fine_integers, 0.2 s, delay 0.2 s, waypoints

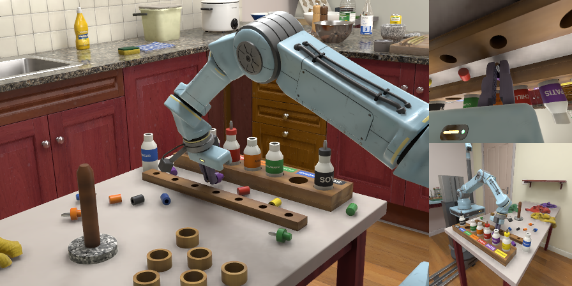R 703 -159 32, -1 -31 -95, 99 -12 3, 6. Camera -103 737 506, 63 -71 -31, -76 -65 -3
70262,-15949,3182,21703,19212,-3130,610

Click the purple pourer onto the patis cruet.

71817,-18097,9176,24003,18241,2456,32
